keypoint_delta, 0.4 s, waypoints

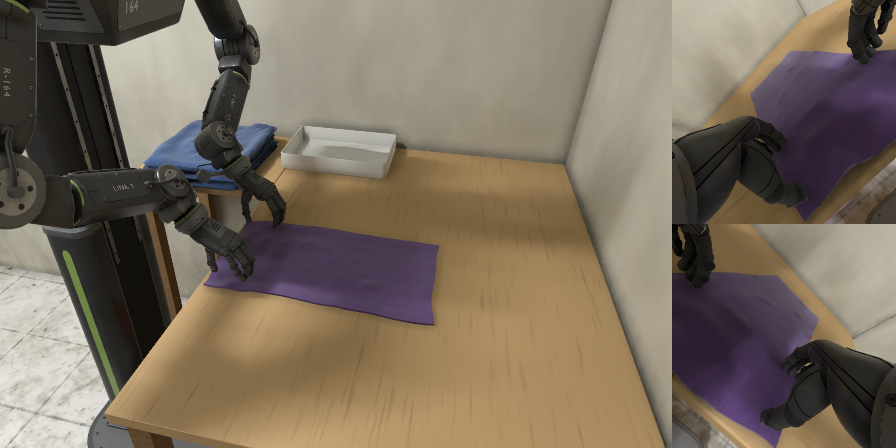R -204 585 751, 2 100 -1, 99 -2 -17, 55, tips 13 6 105, 18 73 105, 3 73 105, -11 73 102, -23 75 92. L -165 584 930, 3 100 -1, -95 3 31, 55, tips 13 -6 104, 18 -73 105, 3 -73 105, -11 -73 102, -23 -75 92. Base. Camera 612, 0 54 84, 100 0 0

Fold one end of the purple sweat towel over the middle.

R501512500496499501505499500t500500500m500500500r500500500l500500500 L500512500505500498496499501t500500500i500501500r500500500l500500500 B500500500
